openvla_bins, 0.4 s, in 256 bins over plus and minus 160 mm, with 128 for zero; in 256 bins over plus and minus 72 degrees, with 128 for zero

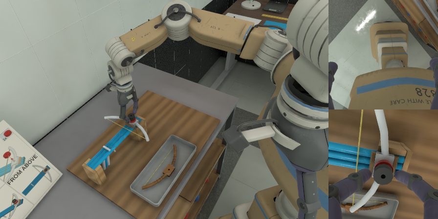R -133 24 962, 6 70 71, 42 -66 62, 33, tips 0 -25 146, 0 24 146. L 156 104 353, 5 70 71, -27 -67 69, 126, tips 0 75 146, 0 -74 147. Base. Camera 848, -5 -70 -71

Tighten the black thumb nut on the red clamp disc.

128 129 129 127 120 120 18 128 134 126 128 120 126 128 128 128 128 128 128 255 128 128 128 128 128 128 128 128 128
